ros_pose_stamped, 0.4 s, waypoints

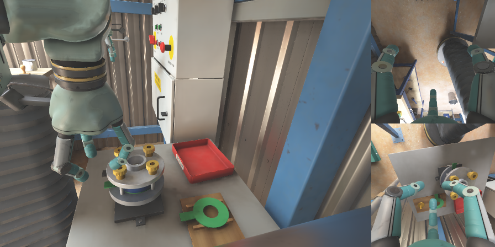R 263 -473 248, 1 18 -98, 82 56 11, 42, tips 0 -29 147, 25 15 146, -25 15 146. L 438 220 329, 0 0 -100, 21 -98 0, 142, tips 0 82 147, 71 -41 147, -71 -41 147. Base. Camera 235 -782 462, 51 74 -43, 84 -54 5
right_pose: {position: {x: 0.2633, y: -0.4733, z: 0.2480}, orientation: {x: -0.462, y: -0.882, z: -0.083, w: 0.038}}
right_gripper: {position: 0.0421}
right_thumb: {thumb_x: 0.0000, thumb_y: -0.0290, thumb_z: 0.1467}
right_index: {index_x: 0.0252, index_y: 0.0146, index_z: 0.1462}
right_middle: {middle_x: -0.0252, middle_y: 0.0146, middle_z: 0.1462}
left_pose: {position: {x: 0.4384, y: 0.2202, z: 0.3291}, orientation: {x: 0.994, y: 0.106, z: -0.001, w: 0.000}}
left_gripper: {position: 0.1421}
left_thumb: {thumb_x: 0.0000, thumb_y: 0.0820, thumb_z: 0.1466}
left_index: {index_x: 0.0711, index_y: -0.0410, index_z: 0.1465}
left_middle: {middle_x: -0.0711, middle_y: -0.0410, middle_z: 0.1465}
base: {forward: 0.0000, left: 0.0000, turn_left: 0.000}

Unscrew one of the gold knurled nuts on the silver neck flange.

right_pose: {position: {x: 0.2932, y: -0.4081, z: 0.2106}, orientation: {x: -0.495, y: -0.867, z: -0.046, w: 0.041}}
right_thumb: {thumb_x: 0.0000, thumb_y: -0.0286, thumb_z: 0.1463}
right_index: {index_x: 0.0255, index_y: 0.0148, index_z: 0.1463}
right_middle: {middle_x: -0.0255, middle_y: 0.0148, middle_z: 0.1463}
left_pose: {position: {x: 0.4383, y: 0.2203, z: 0.3292}, orientation: {x: 0.994, y: 0.106, z: -0.001, w: 0.001}}
base: {forward: 0.0001, left: 0.0000, turn_left: 0.000}
